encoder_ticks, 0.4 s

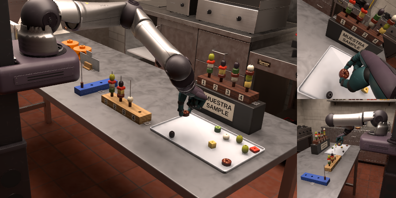R joints -8 95 -73 103 133 94 -102, 477 -218 94, -2 20 -98, 99 10 0, 13, tips 15 27 124, 15 66 126, 7 44 64, -10 41 57, -21 41 52. Torso joints 859. Base. Camera -319 -1090 657, 54 74 -41, 82 -57 5
1955,3125,1215,3218,3556,3120,888,13,15,27,124,15,66,126,7,44,64,-10,41,57,-21,41,52,859,0,0,2048

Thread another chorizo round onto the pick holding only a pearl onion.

1748,3057,1211,3440,3544,3131,891,0,16,36,122,17,57,123,7,45,63,-11,42,56,-22,42,51,859,0,0,2048
